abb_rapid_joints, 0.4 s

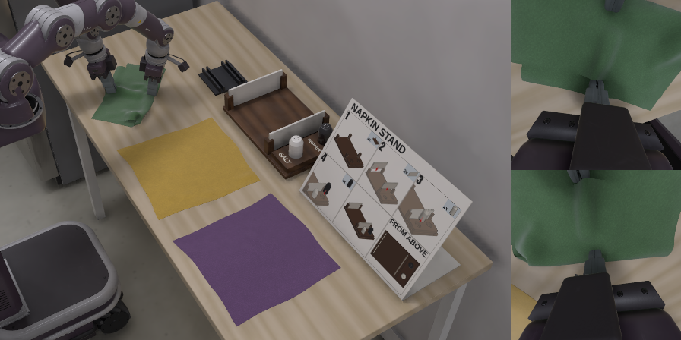R joints -22 75 14 50 13 48 -131, 500 34 16, -17 11 -98, 59 81 -1, 0. L joints -10 19 85 61 45 7 -70, 394 111 16, 16 -12 -98, -59 -81 0, 2. Torso joints 784. Base. Camera -115 -1573 1404, 37 59 -72, 85 -53 0
T_ROB_R: MoveAbsJ [-22.5,74.9,14.2,50.0,13.1,48.2,-130.8], vmax, fine, tool0;
T_ROB_R: g_MoveTo 0.0;
T_ROB_L: MoveAbsJ [-9.8,18.7,85.0,60.9,45.0,7.1,-70.4], vmax, fine, tool0;
T_ROB_L: g_MoveTo 2.0;
Set_torso [784.4];
Set_base [0.0,0.0,0.0];

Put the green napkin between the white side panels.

T_ROB_R: MoveAbsJ [-22.5,72.7,15.4,52.2,13.7,47.4,-131.8], vmax, fine, tool0;
T_ROB_R: g_MoveTo 41.3;
T_ROB_L: MoveAbsJ [-9.7,19.0,85.5,60.3,45.2,7.1,-70.6], vmax, fine, tool0;
T_ROB_L: g_MoveTo 1.9;
